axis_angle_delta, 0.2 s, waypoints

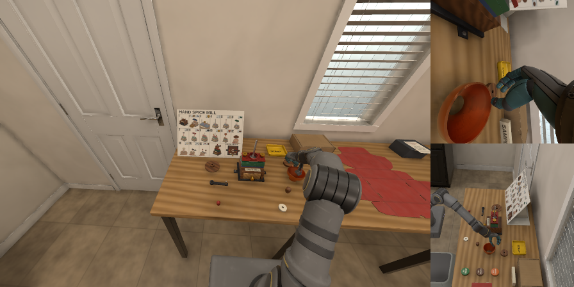R 602 -227 80, 23 -40 -89, 87 50 0, 22, tips 13 22 104, 20 57 105, 5 57 105. Base. Camera 26 164 662, 78 5 -63, 6 -100 0

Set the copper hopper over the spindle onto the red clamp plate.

position: -0.6 0.8 -1.3; gripper: 1.5; thumb: 0.0 0.4 0.0; index: 0.0 -0.4 0.0; middle: 0.0 -0.4 0.0
base: 0.0 0.0 0.0
